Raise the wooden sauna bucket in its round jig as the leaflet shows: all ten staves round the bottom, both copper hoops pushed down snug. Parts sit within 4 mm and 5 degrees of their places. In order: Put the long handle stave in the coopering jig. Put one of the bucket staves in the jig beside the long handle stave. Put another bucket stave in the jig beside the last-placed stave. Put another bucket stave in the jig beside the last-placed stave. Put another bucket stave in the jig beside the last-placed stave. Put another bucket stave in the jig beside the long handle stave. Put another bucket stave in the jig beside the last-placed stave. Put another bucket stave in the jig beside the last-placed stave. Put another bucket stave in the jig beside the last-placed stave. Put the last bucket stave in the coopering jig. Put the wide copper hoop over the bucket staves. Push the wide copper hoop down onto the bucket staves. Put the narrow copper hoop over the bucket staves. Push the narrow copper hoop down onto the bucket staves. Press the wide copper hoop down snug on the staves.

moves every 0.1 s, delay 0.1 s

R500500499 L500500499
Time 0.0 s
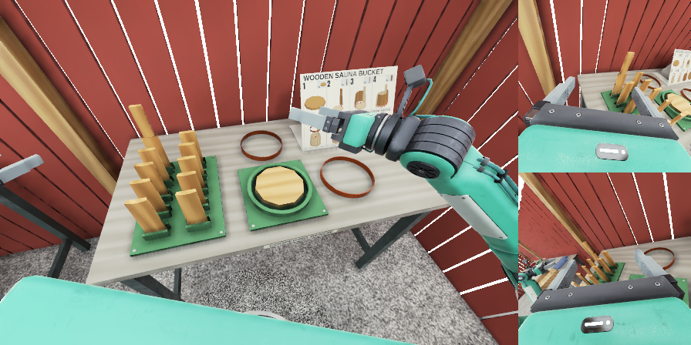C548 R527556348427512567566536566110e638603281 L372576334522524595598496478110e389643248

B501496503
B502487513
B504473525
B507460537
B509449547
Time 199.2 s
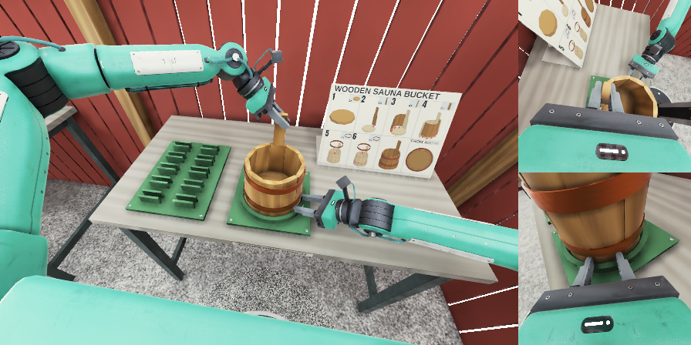C548 R534635345428548551557500582044e651586272 L523586377568572490485501401014e403537338

hold
hold
R499497500 L499499500
L494494500
L489487500
L486484501
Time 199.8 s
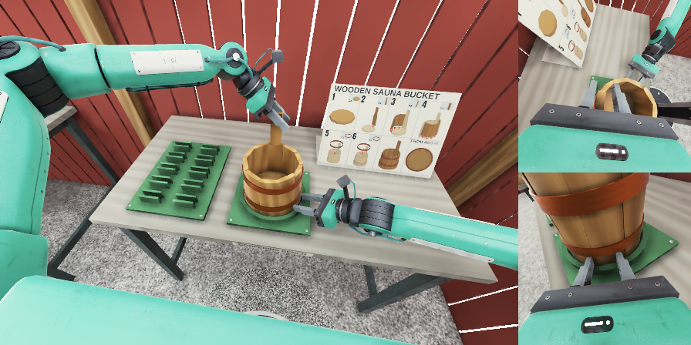C548 R533634345427546551557500582044e651586272 L522585377568572490485500401030e403537338

L486483501
L486484501
L487485501
L492491500
L497496499
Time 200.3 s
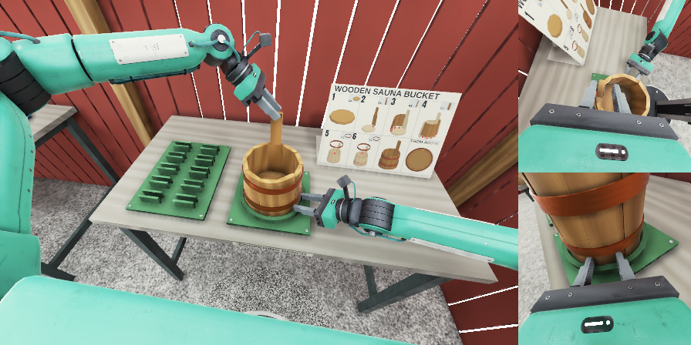C548 R533634346427546551557500582043e651586272 L515577378568572490485501401030e398534335

hold
hold
L492499484501496504470
L486499469501492508500e485474484
L494505458501489510500e493465484
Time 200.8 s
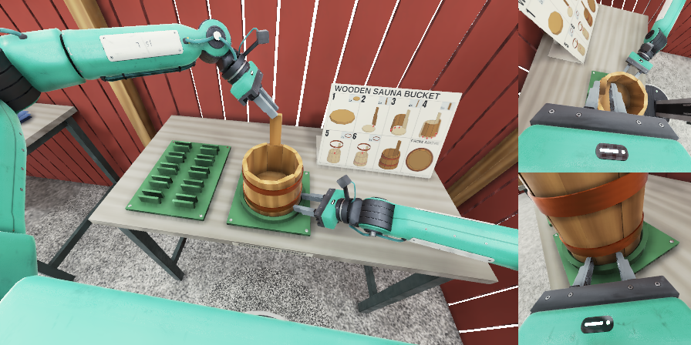C548 R533634345427546550557500582044e651586271 L513576375566575493489501401012e396533333

L508516451499488512500e511461490
L520526442496489514500e529460497
L528536433493490515500e546461502
R500498497501500500500 L498495499500503498500e495509502 B500500500
Le478531505
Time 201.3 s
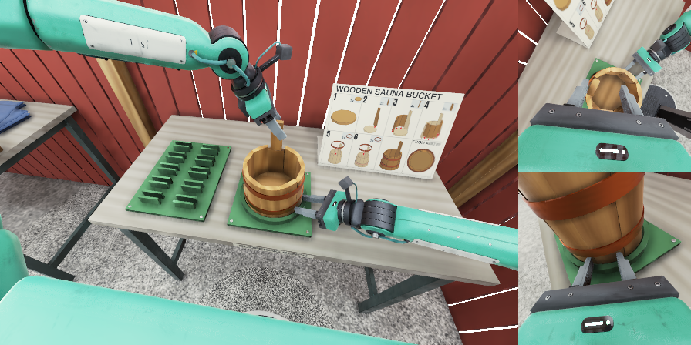C548 R534635343427547549556500583044e652584270 L517580362550585514512509401071e402510325

hold
hold
hold
hold
L501502485496501500540
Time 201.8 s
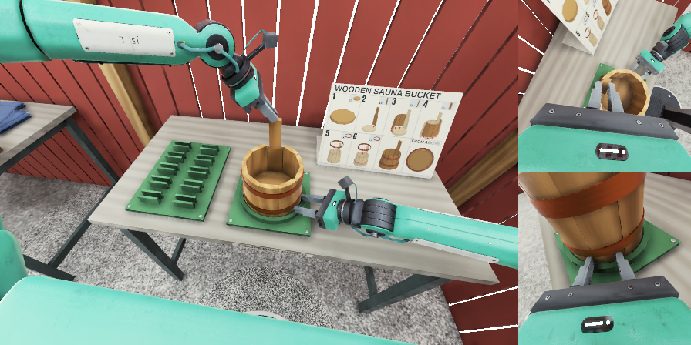C548 R533634344426546549556500583044e651584271 L513575370558580512507510401012e396517326

L501502485496501500540
L500502490497501501526
hold
L499500498
L499498499
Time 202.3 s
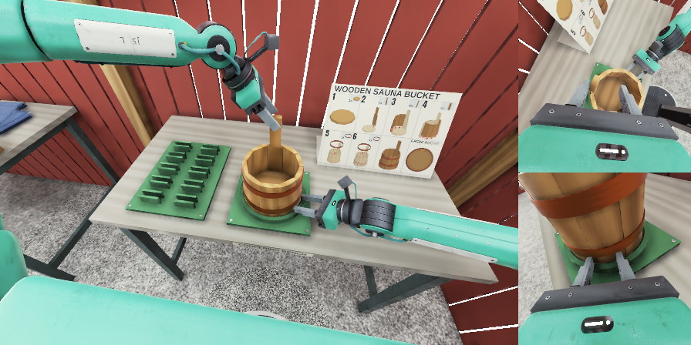C548 R533634344427546550556500583044e651585272 L513576368558581510506508400057e396517327

L499496500
L499495500
L499495501
L499494502
L499495502
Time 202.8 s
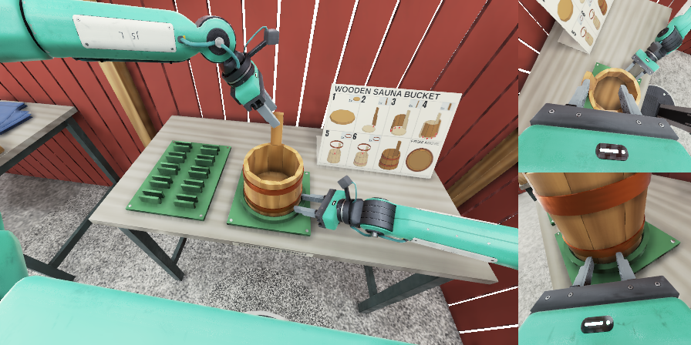C548 R533634344427546550556500583043e651585272 L513573369558581509506507400056e396517327

hold
hold
hold
R499500499 L508499486499506503460
L516499473498512507460
L520502467498515510460
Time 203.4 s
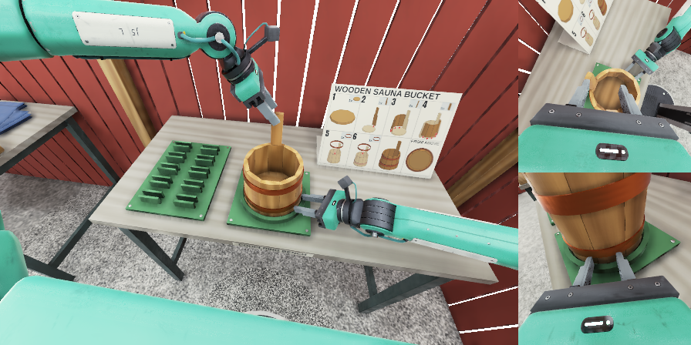C548 R534634344427546550556500583044e651585272 L514572368557582507503506400051e398516328

L519506469498515510471
L517514470498515510500
L515520471498515510500
L514524473498514509500e530501511
L512524477498512508500e528501509
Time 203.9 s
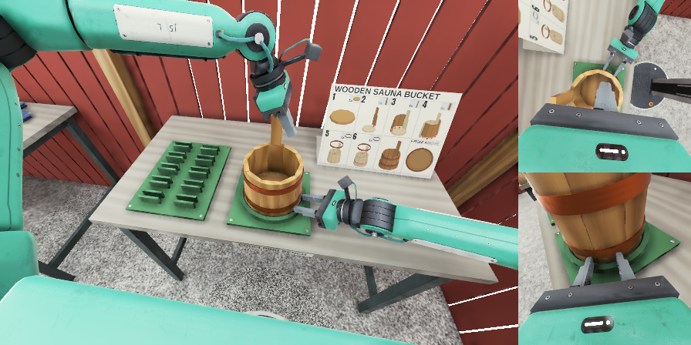C548 R533634344427546550556500583043e651585272 L524577352541591490475501403000e412515333

L509522483499508505500
L505519490500504502500
L502519494500502501500
L502519495
L503519496
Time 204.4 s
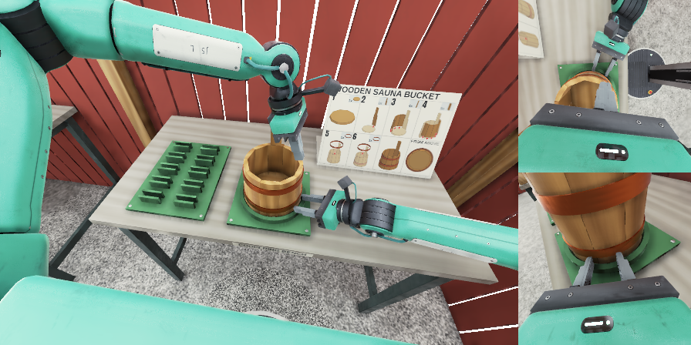C548 R533634344427546550556500583043e651585272 L528589344531594484463496407000e422517337

L503519497
L502519496
L502517497
L501511498
hold
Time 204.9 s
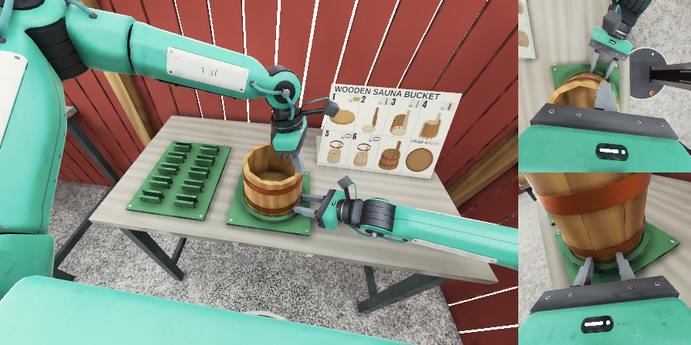C548 R533634344427546550556500583043e651585272 L530599343531594484463496407000e424521339

hold
hold
R502500497499500499500 L499502499
R505501495497500497500 L499505499
R507501494495500493500 L499506499
R505501495494500491500 L499505499
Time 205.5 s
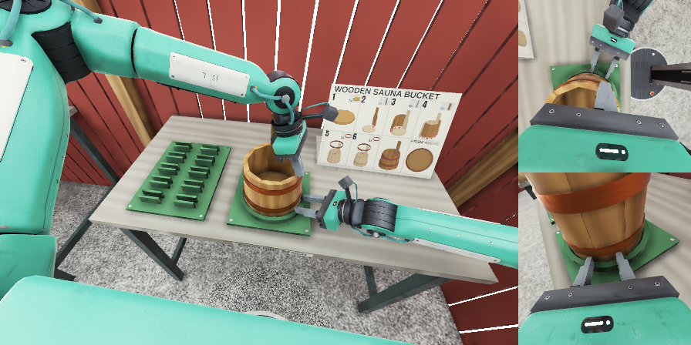C548 R534634344427548549556501583043e652583272 L530601343531594484463496407000e424522340

R503501497493500489500 L500504499e502499500
R501503498491500487500 L500503499
R500503499490500486500 L500502499
R500504499490500486500e487477527 L499503500
R500504500491500486500 L499503499
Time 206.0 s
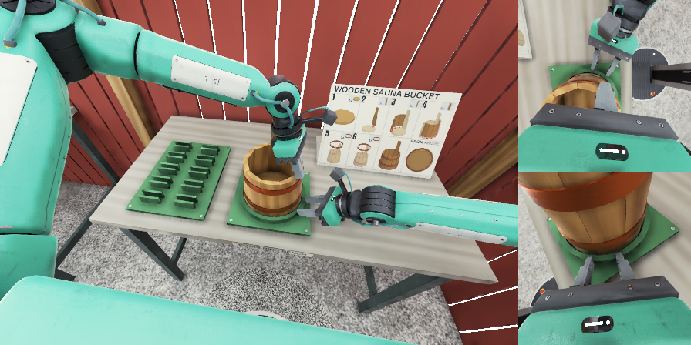C548 R536636342439568541556501583043e649572280 L530603343531594484463496407000e425522340

R499503500492500487500 L499503499
R498503500493500489500
R498502500494500491500 L499502499
R499502500495500494500
R499501500497500496500
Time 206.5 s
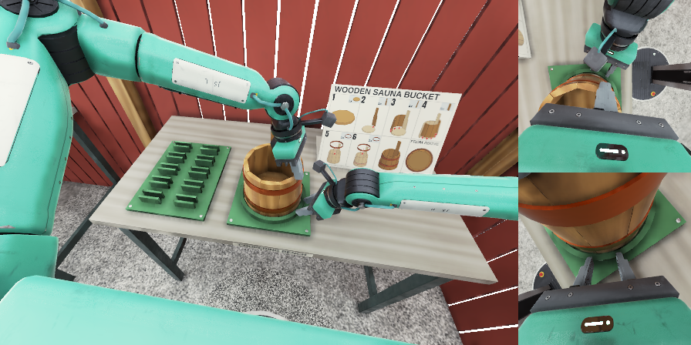C548 R536638343455584530557501582043e642565292 L530604343531594484463496407000e425522340

R499501500499500497500
R499500499
hold
hold
R498499502 L499503499
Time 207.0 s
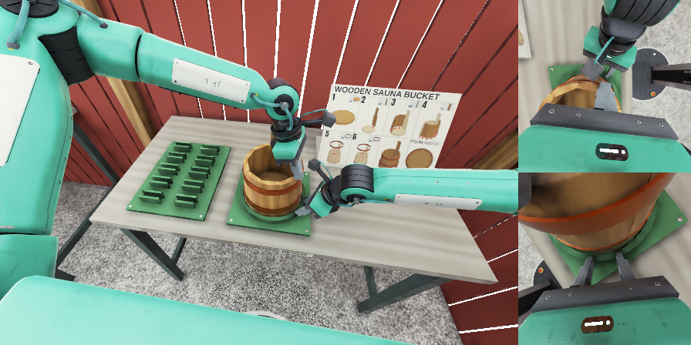C548 R536638343459587528557500582043e640564294 L530604343531594484463496407000e425523340

R497498504 L499504499
R496498504
R497499502 L499505499
R497500501500500501500
R497500501 L499506499
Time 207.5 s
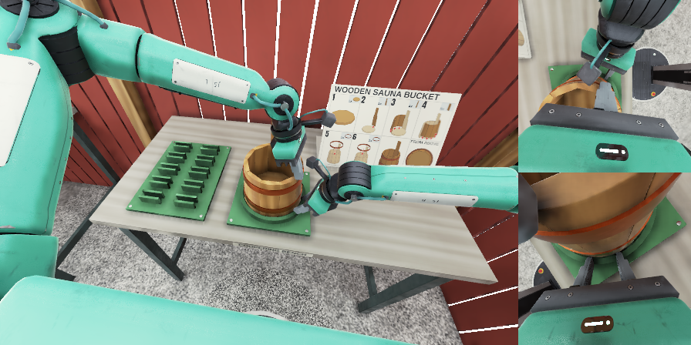C548 R534637344459587528557500582043e639563296 L530604343531594484463497407000e425523340

R497500502502500503500e501500499
R497500502503499505500
R496499502505499507500
R496499502506500508500
R497499500506500509500
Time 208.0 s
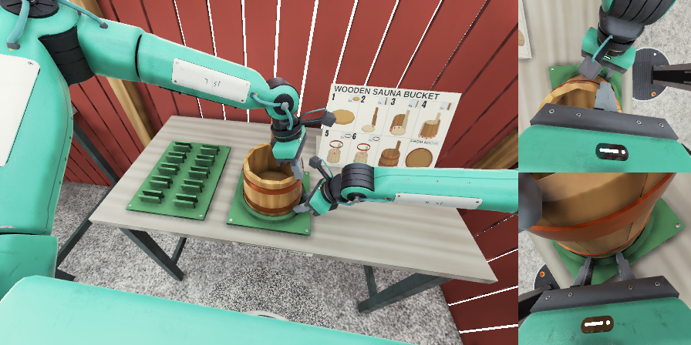C548 R534636345453582532557501582044e642565292 L530604343532594484463497407000e425523340

R497497500507500510500
R497497501507500510500
R497496501507499510500
hold
R498496500502500503500
